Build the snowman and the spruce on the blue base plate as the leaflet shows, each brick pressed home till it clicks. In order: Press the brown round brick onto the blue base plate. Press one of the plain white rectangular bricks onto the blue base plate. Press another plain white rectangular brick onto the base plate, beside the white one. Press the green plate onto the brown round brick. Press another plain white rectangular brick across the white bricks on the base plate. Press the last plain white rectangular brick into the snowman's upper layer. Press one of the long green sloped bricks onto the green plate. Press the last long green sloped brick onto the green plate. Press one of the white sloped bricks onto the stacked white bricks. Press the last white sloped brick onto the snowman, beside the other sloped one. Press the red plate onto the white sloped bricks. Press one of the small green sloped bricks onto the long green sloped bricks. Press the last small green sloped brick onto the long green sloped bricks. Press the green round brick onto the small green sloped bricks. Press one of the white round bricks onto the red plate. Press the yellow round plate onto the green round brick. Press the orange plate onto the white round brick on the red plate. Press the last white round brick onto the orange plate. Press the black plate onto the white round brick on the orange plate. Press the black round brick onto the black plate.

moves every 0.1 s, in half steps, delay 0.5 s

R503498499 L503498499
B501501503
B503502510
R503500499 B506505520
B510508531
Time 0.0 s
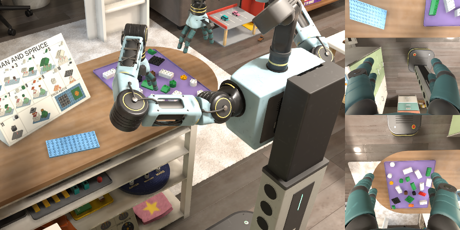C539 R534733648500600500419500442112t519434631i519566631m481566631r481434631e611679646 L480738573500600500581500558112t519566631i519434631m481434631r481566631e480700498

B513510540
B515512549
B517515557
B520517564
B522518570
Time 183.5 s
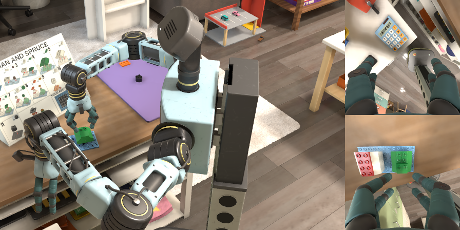C539 R430779575505600503594495534040t518472631i519528631m481528631r481472631e476728634 L432738459500600500514500599112t519566631i519434631m481434631r481566631e486700408

B453467507
B449464508
B446462509
B444461509
B443460509
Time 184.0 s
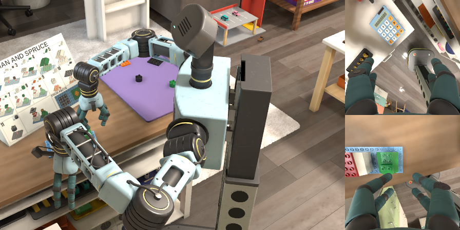C539 R444779581505600503593495535040t518472631i519528631m481528631r481472631e491728642 L448738465500600500512500599112t519566631i519434631m481434631r481566631e506701416

B444460509
B446462508
B449465508
B454467508
B459471507
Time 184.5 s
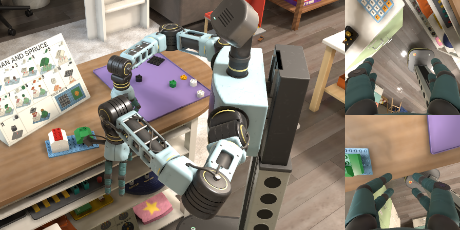C539 R476779596505600503592495538040t518472631i519528631m481528631r481472631e519728657 L484737480500600500509500600112t519566631i519434631m481434631r481566631e541700431

B465476505
B473481504
B481486503
B489492502
B495496501
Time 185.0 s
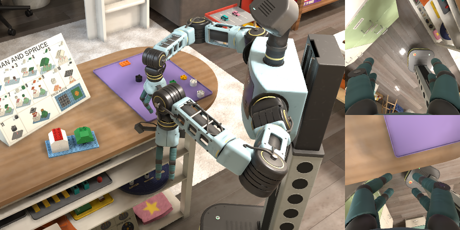C539 R501779609504600503591495541040t518472631i519528631m481528631r481472631e543728671 L512737492500600500506500600112t519566631i519434631m481434631r481566631e572700447

B497491503
B495481507
B491469511
B487458514
B485449517
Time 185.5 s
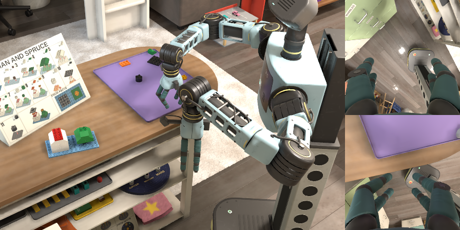C539 R512779615504600503591495542040t518472631i519528631m481528631r481472631e552728676 L524737499500600500505500600112t519566631i519434631m481434631r481566631e583700452

B483443519
B482439521
B482437521
B482437521
B483440520
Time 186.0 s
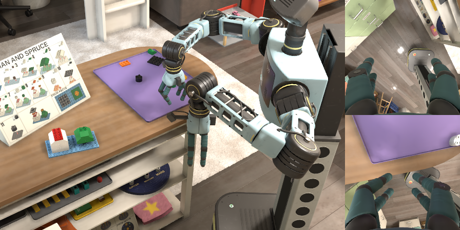C539 R516779625504600503589495545040t518472631i519528631m481528631r481472631e554728692 L532737510500600500501500600112t519566631i519434631m481434631r481566631e594700469

B484445519
B486452516
B488461513
B492472510
B495484506
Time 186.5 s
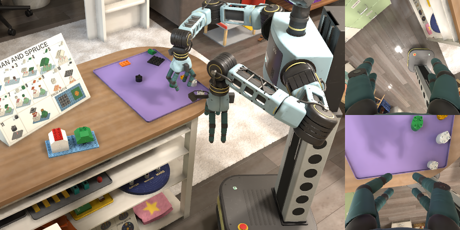C539 R523779652504600503585495553040t518472631i519528631m481528631r481472631e555728718 L549737539500600500493500600112t519566631i519434631m481434631r481566631e613700500

hold
hold
hold
hold
hold
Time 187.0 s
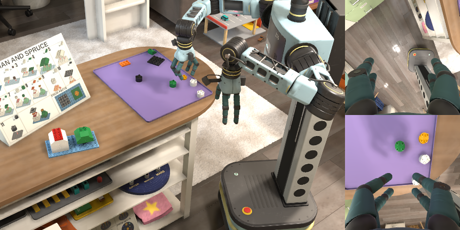C539 R526779666504600503583495556040t518472631i519528631m481528631r481472631e555728734 L557737554500600500488500599112t519566631i519434631m481434631r481566631e622700518

hold
hold
hold
R488484530498514499500t500497500i500503500m500503500r500497500
R471472564494528498500
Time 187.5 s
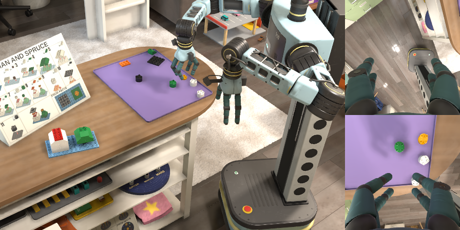C539 R526779666504600504583495556040t518472631i519528631m481528631r481472631e555728734 L557738553500600500488500599112t519566631i519434631m481434631r481566631e622700518

R453464604490544498500r500497500
R441468632488556497500
R434476648486564498500
R431484656487568499500
R429490657487570501500
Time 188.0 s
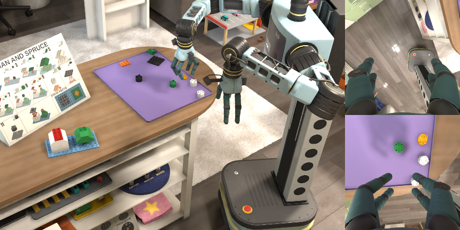C539 R525778668504600503584495554042t518470631i519529631m481529631r481471631e556727736 L557738553500600500488500599112t519566631i519434631m481434631r481566631e622700518

R431496657487570501500
R431498657488570504500
R431502657487570505500
R431508656488570508500
R432522654490568509500
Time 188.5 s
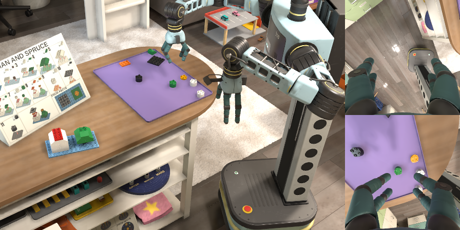C539 R513773693505600492598496518045t518469631i519531631m481531631r481469631e567725750 L557737554500600500488500599112t519566631i519434631m481434631r481566631e622700518

R435548646490564509500
R441572633492560510500
R452588612494550508500
R464594587497540507500
R476584559500528506500
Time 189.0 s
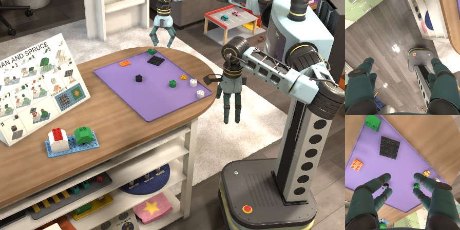C539 R497774726496598481594498467045t518469631i519531631m481531631r481469631e573724756 L557737554500600500488500599112t519566631i519434631m481434631r481566631e622700518

R485566535
R493544517
R498528506501504503500
hold
hold
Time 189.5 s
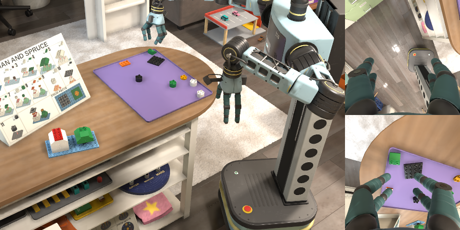C539 R487789747486597479579498439045t518469631i519531631m481531631r481469631e572729754 L557737554500600500488500599112t519566631i519434631m481434631r481566631e622700518

hold
hold
hold
hold
hold
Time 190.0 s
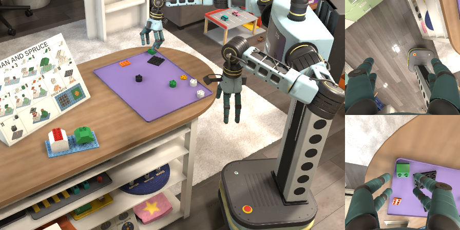C539 R486795750483597480577500436045t518469631i519531631m481531631r481469631e571731753 L557737554500600500488500599112t519566631i519434631m481434631r481566631e622700518

R503498497
hold
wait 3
R496496490
R489494480500502500500
R489496480
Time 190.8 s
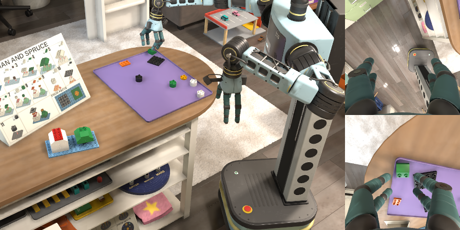C539 R486795749483597480577500436045t518469631i519531631m481531631r481469631e571731753 L557737554500600500488500599112t519566631i519434631m481434631r481566631e622700518

R493500486
R499502493
hold
hold
hold
R502516501i500499500m500499500
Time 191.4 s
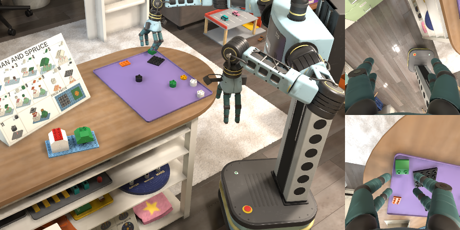C539 R484795747483597480576500435045t518469631i519531631m481531631r481469631e569731751 L557737554500600500488500599112t519566631i519434631m481434631r481566631e622700518

R502532501t500507498i500490498m500490498r500510498
R504538502t500503500i500497500m500497500r500503500
R502532501t500509498i500486497m500486497r500514497
R503520499t500499501i500503501m500502501r500498501
R502508501502502501500
Rt500496501
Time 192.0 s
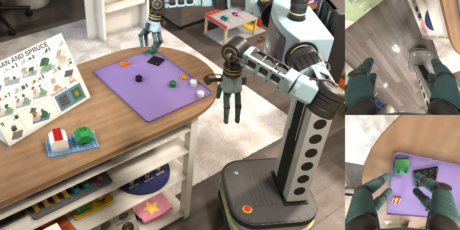C539 R484797747483597480576500435042t518470631i519529631m481529631r481471631e569732751 L557737554500600500488500599112t519566631i519434631m481434631r481566631e622700518

hold
R503500499500500500500
Rm500501500
hold
Rt500506500i500494500m500494500r500506500
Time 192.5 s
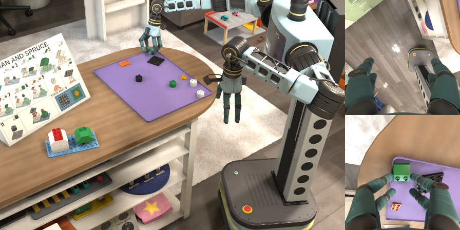C539 R484802747483597480576500435037t518473631i519526631m481526631r481474631e569734750 L557737554500600500488500599112t519566631i519434631m481434631r481566631e622700518

R502498501t500512500i500488500m500488500r500512500
Rt500512500i500488500m500488500r500512500
Rt500502499i500496499m500496499r500504499
R503494499t500504497i500493496m500496497r500504497
R503466499t500510497i500485495m500490496r500510496
R503434499t500512497i500484495m500489496r500511496
R503406499t500512497m500490497r500510497
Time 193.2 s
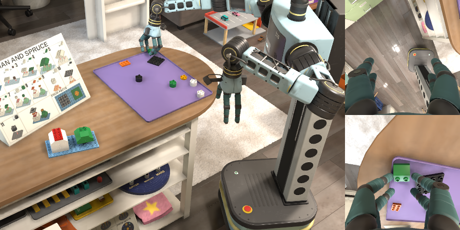C539 R484802747483597481576500435029t518477632i519522632m481521631r481479631e569734750 L557737554500600500488500599112t519566631i519434631m481434631r481566631e622700518

R503396499t500512497i500482494m500493498r500507498
R503390499t500512497i500480494
R503396499t500513496i500479493m500495498r500505498
R503424499t500514496i500477492m500494498r500506498e498470504
R503456499t500515495i500476491m500493497r500507497
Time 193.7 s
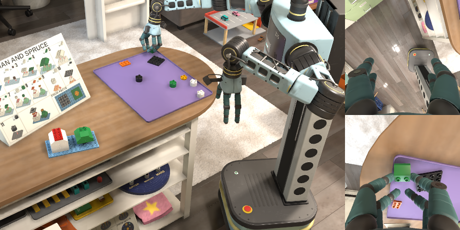C539 R484794747483597481576500435026t518479631i519522631m481508627r481492627e570731752 L557737554500600500488500599112t519566631i519434631m481434631r481566631e622700518

Rt500516495i500475490m500492496r500508496
Rt500516494i500474489m500491495r500509495
R502496501t500517494i500473489m500490495r500510495
Rt500518493i500471487m500489494r500511494
Rt500519493i500470487m500488494r500512494
